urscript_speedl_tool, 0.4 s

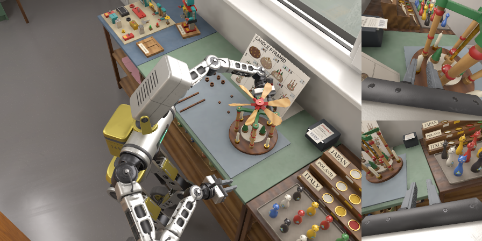R 168 1367 729, 81 42 41, 46 0 -89, 23. L 397 1400 1169, 18 43 -88, -98 0 -21, 23. Base. Camera 1508, -3 78 62, 100 4 0

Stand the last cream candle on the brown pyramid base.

speedl(in_tool([0.000, 0.000, 0.000, 0.00, 0.00, 0.00]), a=5) # right
rq_move(203) # right
speedl(in_tool([-0.009, 0.092, -0.178, 0.48, -0.08, -0.25]), a=5) # left
rq_move(202) # left
set_base([0.000, 0.000, 0.000])
